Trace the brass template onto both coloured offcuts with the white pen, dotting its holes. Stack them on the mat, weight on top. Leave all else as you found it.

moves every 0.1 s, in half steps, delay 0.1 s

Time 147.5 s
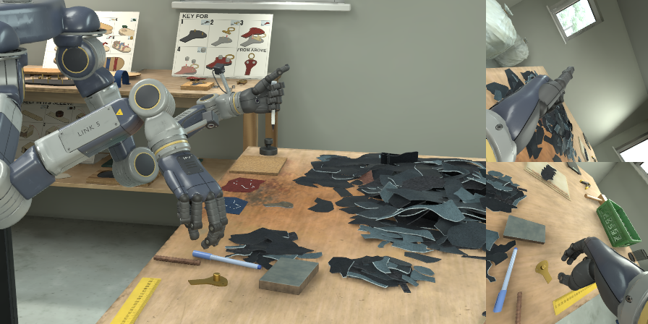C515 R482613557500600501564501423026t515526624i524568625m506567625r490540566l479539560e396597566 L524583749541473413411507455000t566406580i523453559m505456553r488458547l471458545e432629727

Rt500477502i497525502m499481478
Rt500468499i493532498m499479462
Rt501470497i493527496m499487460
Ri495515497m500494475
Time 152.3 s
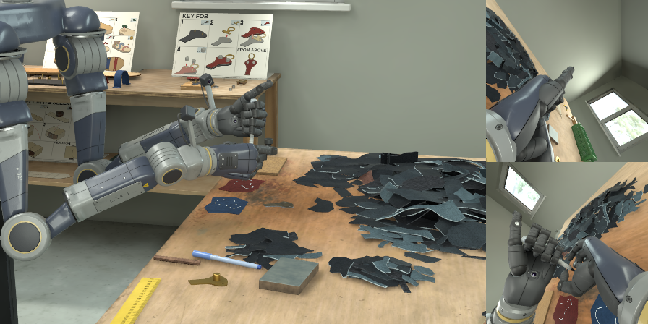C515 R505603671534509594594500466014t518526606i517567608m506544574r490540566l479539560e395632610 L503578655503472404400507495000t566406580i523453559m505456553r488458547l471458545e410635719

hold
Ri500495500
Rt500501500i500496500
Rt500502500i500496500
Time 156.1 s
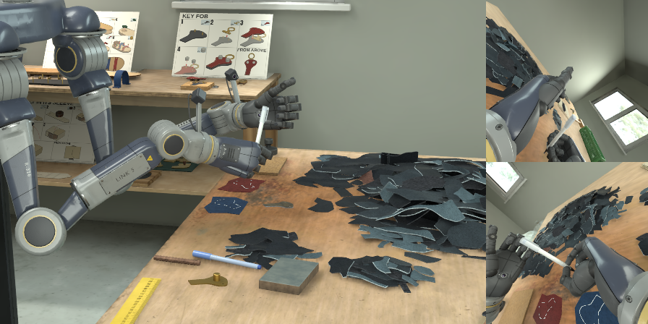C515 R508607667536540584590508457000t518536605i519553607m506546563r490542556l478542551e403629608 L516581683501480402400508497000t564404580i522438592m505437597r488442592l470447580e421632717

R516518478451516533500e589444479 L486526548556504495500
R516518478451516534500e593436486 L482526536559506494500
R518518478451516534500 L479524531559506492500
R517518480451516534500 L482526530559506494500
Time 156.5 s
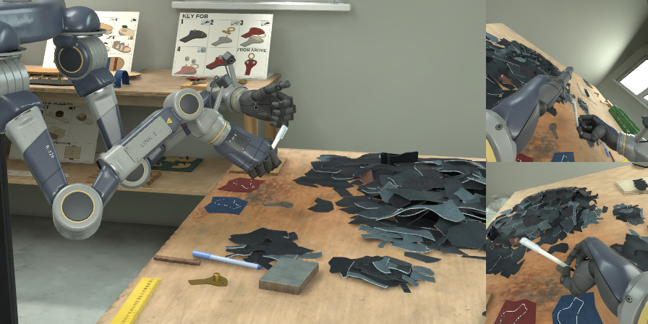C515 R512613661531575558582510443000t518536605i519553607m506546563r490542556l478542551e421618604 L514589693498522403401511504000t564404580i522438592m505437597r488442592l470447580e430629721

R517520480451516534500 L482526530559504494500
R517522480451516534500 L480526529559504494500
R517522480453514533500 L481526527559506494500
R514526482459512529500e548444541 L481526525559506494500
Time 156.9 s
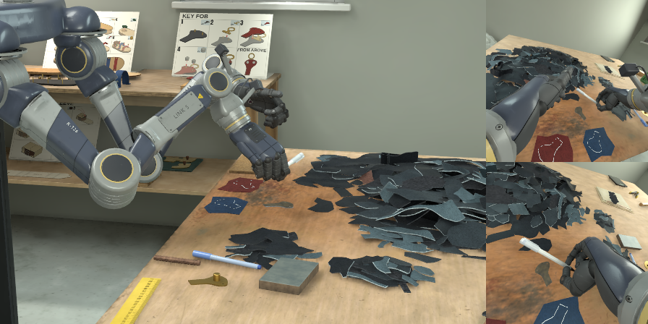C515 R515618655514596523572506431000t518536605i519553607m506546563r490542556l478542551e438603609 L509597701497562422401511512000t564404580i522438592m505437597r488442592l470447580e437626725

R513536485465512524500e534458538 L482528524559506494500
R508544490476508515500 L480528523559506494500
R502548494489504507500 L481528521557506493500
R497542497 L483526520551504493500
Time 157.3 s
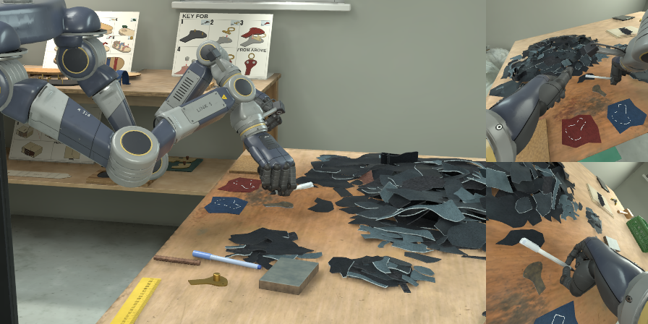C515 R518627652500600500566500425000t518536605i519553607m506546563r490542556l478542551e446594617 L506604707497590456402507520000t564404580i522438592m505437597r488442592l470447580e441625728

R496532499 L484524518546504496500
R498524499 L485520514539504496500
R500516500 L488518511533502496500
R497512501 L491514510524502497500
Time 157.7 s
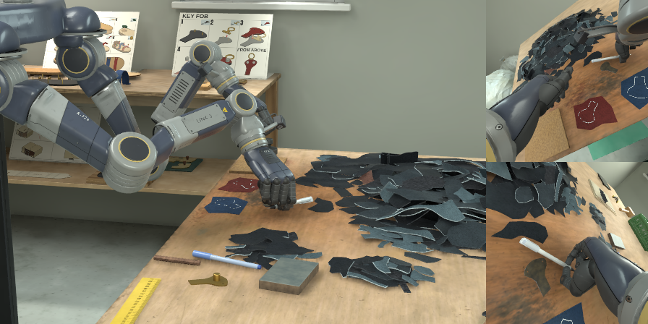C515 R518634651500600500566500425000t518536605i519553607m506546563r490542556l478542551e444598618 L503610712499599487403502524000t564404580i522438592m505437597r488442592l470447580e440625730

R498508499 L493508508518502497500
R498506499t501508496i502492495 L494504504511500499500
Rt501500500i500499500
Rt500498500i499501500 L498500499502500501500
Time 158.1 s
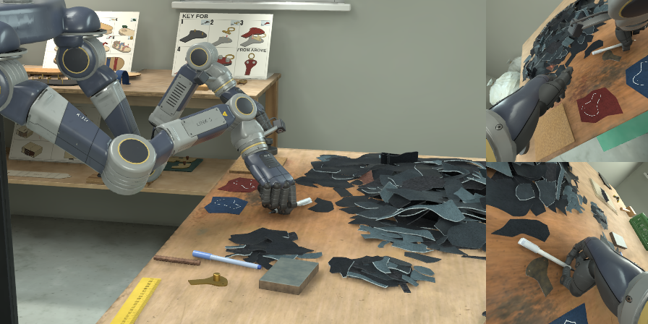C515 R518636651500600500566500425000t518536605i521553608m506546563r490542556l478542551e444599618 L502612714500600499403500525000t564404580i522438592m505437597r488442592l470447580e439626730

Rt500497500i497503500
Rt500496501i499504500
Rt500493500i499510499m500500502r500499502l500499501
Rt500493501i499511499m500498507r500497503l501497503
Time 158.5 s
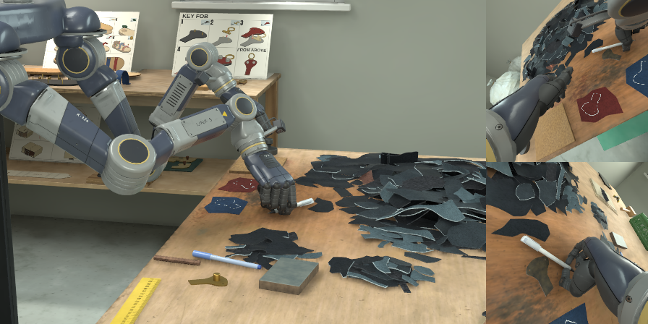C515 R518636652500600500566500425004t518532606i519557608m506546563r490542556l478542551e443599618 L502612714500600500403500525000t564404580i522438592m505437597r488442592l470447580e439626730

R498498499t500498500i499510500m500498507r500499506l501498505
Ri500503500m500499508l500499503
Ri500499501m500500505r500500503l500500502
Rm500500504r500500502l500500503
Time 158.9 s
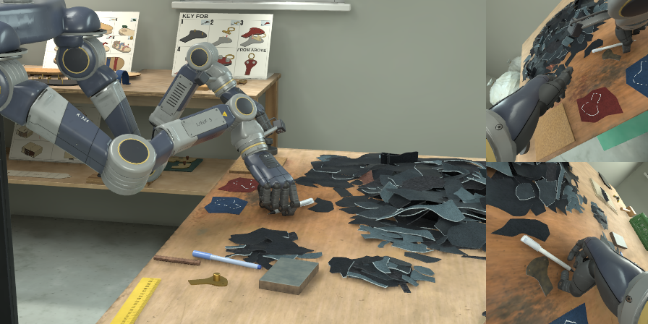C515 R518636651500600500566500425012t518528606i518566607m506544572r490540562l478539555e443599618 L502612714500600500403500525000t564404580i522438592m505437597r488442592l470447580e439626730

Rr500500502
Rr500500502
Rr500500502l500500502
Rr500500502
R498494499r500500502
R498488499
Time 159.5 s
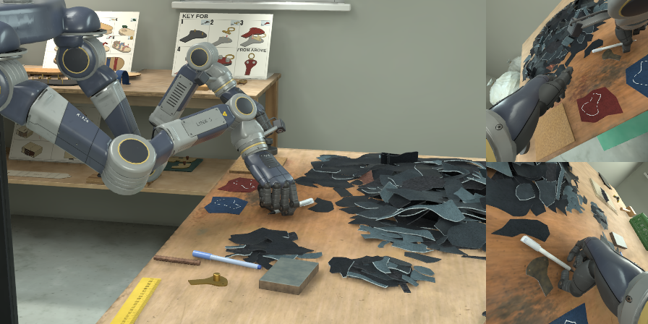C515 R518636651500600500566500425010t518529606i518565608m506543574r490540565l478539559e443599618 L502612714500600500403500525000t564404580i522438592m505437597r488442592l470447580e439626730

R498474499
R498458499
R492442493500496500500
R482430479500492500500e504478470
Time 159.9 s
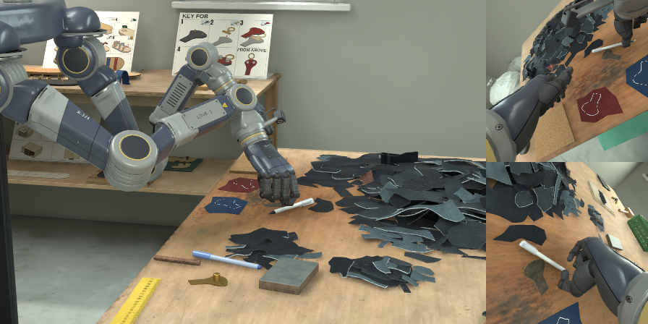C515 R517627651500600500567500426010t518529606i518565608m506543574r490540566l478539559e445596617 L502612714500600500403500525000t564404580i522438592m505437597r488442592l470447580e439626730

R465432459500486500500
R448444439500478500500
R438454427500474500500
R434458424500472500500
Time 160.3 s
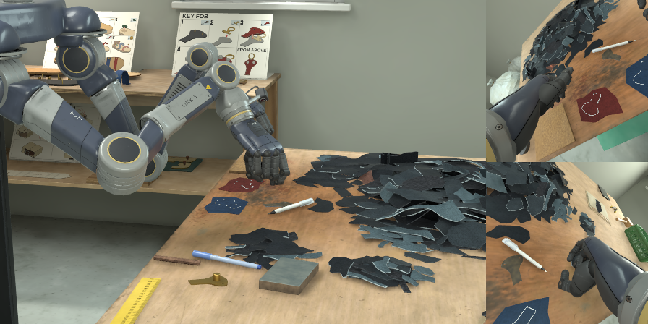C515 R509615641500600500575500434010t518529606i518565608m506543574r490540566l478539559e442595607 L502612714500600500403500525000t564404580i522438592m505437597r488442592l470447580e439626730

R433460423499472502500e445512419
R434460424499472502500e441506422
R434460424500472500500e438508431
R434460424502472501500e436508439
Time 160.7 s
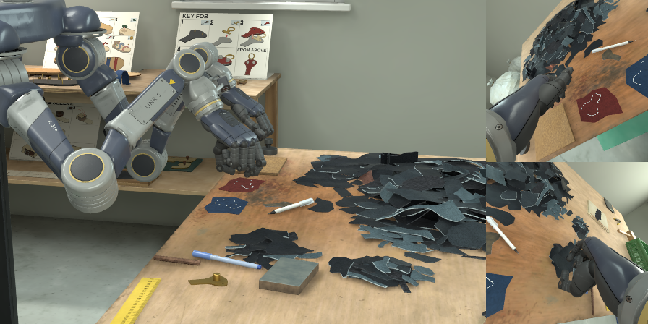C515 R496607624500600500588500452010t518529606i518565608m506543574r490540566l478539559e431598589 L502612714500600500403500525000t564404580i522438592m505437597r488442592l470447580e439626730

R436460426501472503500
R438462427499472502500
R442464433500474500500e430484443
R448468441500478500500e428466438
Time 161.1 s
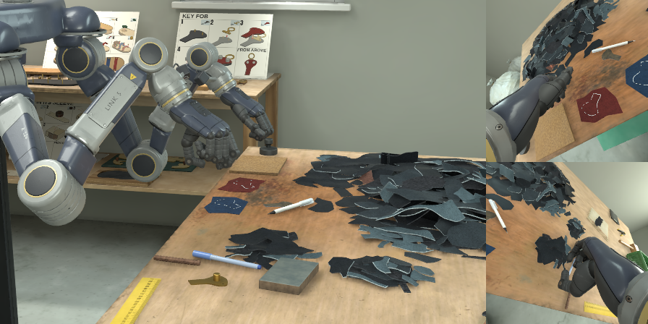C515 R482598608500600500596500471010t518529606i518565608m506543574r490540566l478539559e417600577 L502612714500600500403500525000t564404580i522438592m505437597r488442592l470447580e439626730

R455472450499482502500e433462447
R463476458499484502500e442468460
R470482469500488500500e456478475 L500502500i500501499m500501500r500500499l500500499
R478486478500490500500e469490486 L499502497501502498500
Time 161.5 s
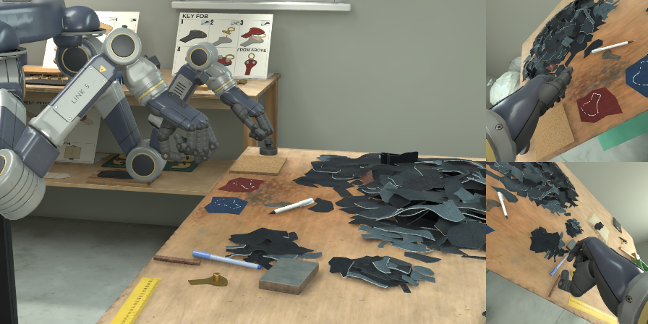C515 R473593596500600500599500485010t518529606i518565608m506543574r490540566l478539559e400592564 L502612714500600500403500525000t564404580i522438592m505437597r488442592l470447579e439626730

R486490485500494500500 L499502497
hold
L500500500
hold
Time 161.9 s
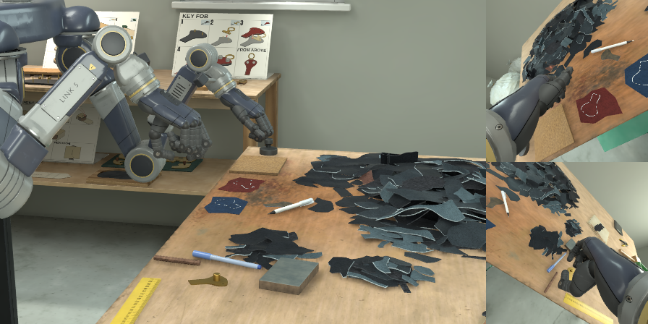C515 R471591594500600500599500488010t518529606i518565608m506543574r490540566l478539559e397592563 L502612713500600500403500526000t564404580i522439591m505438597r488442591l470447579e438626730

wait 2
Li500500501
Lt507509506i500499510m500501499
Lt512536523i498488527m500505495r500505496l500502499
Lt496567539i495467532m500512488r500510491l502505496
Lt460589539i495462522m501518484r502517484l505511490
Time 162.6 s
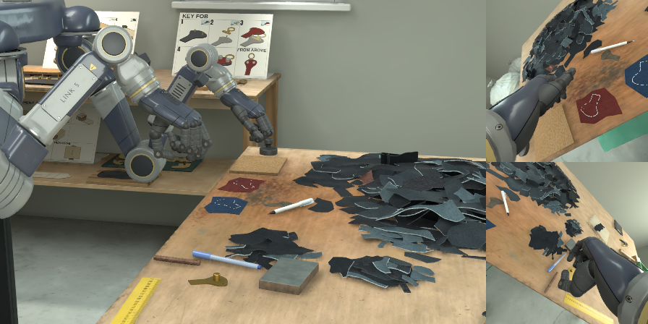C515 R471592594500600500599500488010t518529606i518565608m506543574r490540566l478539559e397592563 L502612713500600500403500526000t574423593i521433611m505441594r488444589l470448578e438626730

Lt445576523i495469505m501513486r502513484l509513485
Lt456544507i497486498m501506491r502507487l507508487
Lt479522497m501502493
Lt489509498m500501496r500501494l502500495
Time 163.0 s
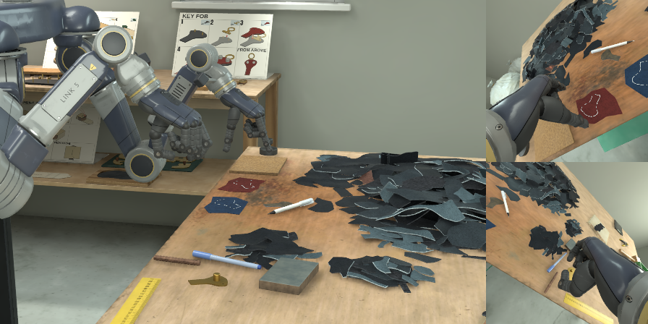C515 R471591594500600500599500488010t518529606i518565608m506543574r490540566l478539559e397592563 L502612713501600500403500526065t523506625i515397625m506455578r490459571l478461563e438626730

Li500498499l501500498
hold
hold
hold
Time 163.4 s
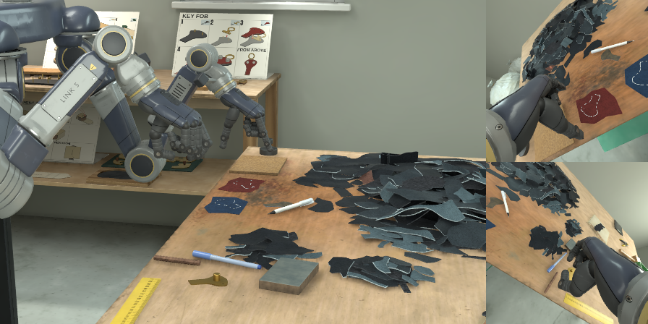C515 R471592594500600500599500488010t518529606i518565608m506543574r490540566l478539559e397592563 L502612713500600500403500526070t516512623i515397625m506456575r490460567l479461560e438626730

hold
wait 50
L496510494500502500500t500494502i500503501
L492522485500506500500t500483502i500511501
L490532473500510500500t500483501i500512500
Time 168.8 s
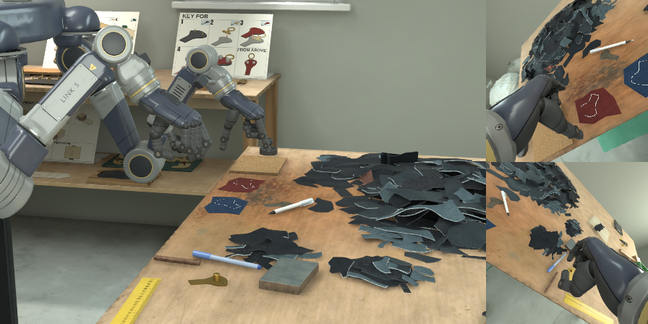C515 R471592594500600500599500488010t518529606i518565608m506543574r490540566l478539559e397592563 L502614712500600500404500527067t515510623i515399625m506456575r490460567l479461560e438627730

L488538467500512500500t500487500i500510499
L487542468500510500500t500496499i500508499
L489542475500508500500t500486500i500513500m500500499r500500498l500500499
L492540485t500497500i500504500r500500499
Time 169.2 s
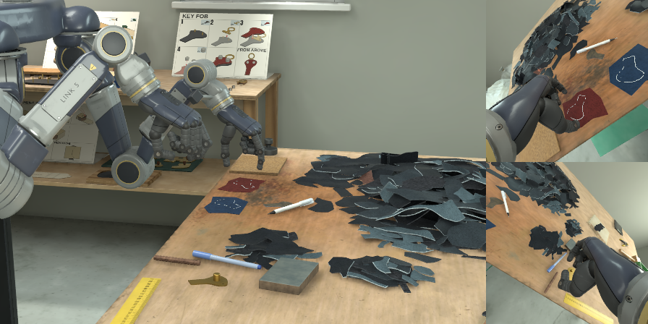C515 R471592594500600500599500488010t518529606i518565608m506543574r490540566l478539559e397592563 L499624705500600500406500535041t515492624i515416625m506456574r490460566l479461560e429631730

L496534494498502499500
L497526501
L499518504m500500501
hold
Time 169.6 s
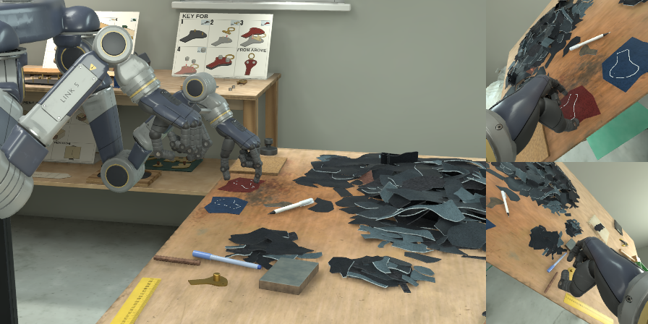C515 R471591594500600500599500488010t518529606i518565608m506543574r490540566l478539559e397592563 L499630704500600500407500536040t515491624i515416625m506456574r490460566l479461559e423633730

hold
hold
L500502500
L500506500
L497508501
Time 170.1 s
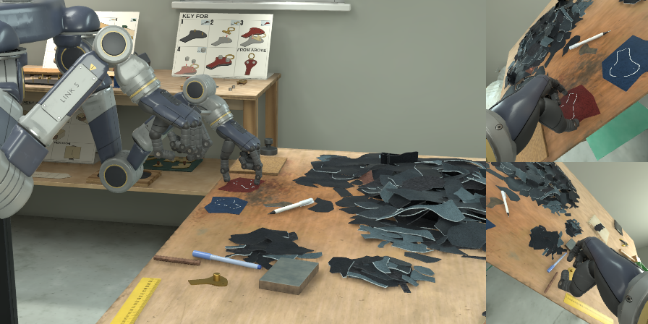C515 R471592594500600500599500488010t518529606i518565608m506543574r490540566l478539559e397592563 L499631704500600500407500536040t515491624i515416625m506456575r490460566l479461559e423633730

L497506501
L497508501
L499510502
hold
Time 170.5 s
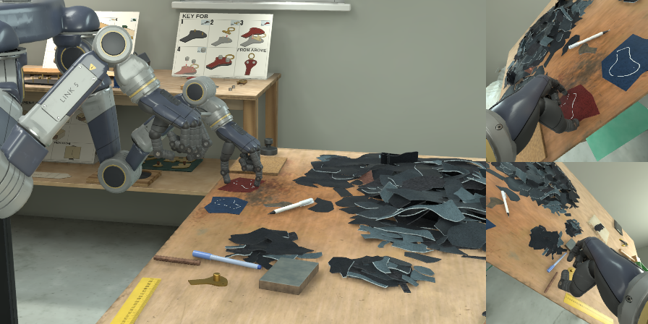C515 R471591594500600500599500488010t518529606i518565608m506543574r490540566l478539559e397592563 L499631704501600500407501536040t515491624i515416625m506456575r490460566l479461559e422633730

Li500499501
hold
Lt500499501
L497510503t500495501i500504500
Lt500488500i500510499
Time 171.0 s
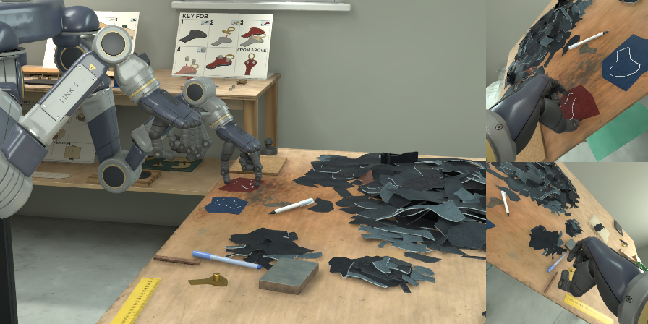C515 R471592594500600500599500488010t518529606i518565608m506543574r490540566l478539559e397592563 L499631704501600500407501536039t515491625i515417626m506456575r490460566l479461559e422633730

Lt500489500
Lt500501500i500504500
L499512504t500489499i501510499m500500498r500500499
L499512502t501477497i502520497m500500497r500500497l500500497
Lt502468494i503528493m500500497l501500497
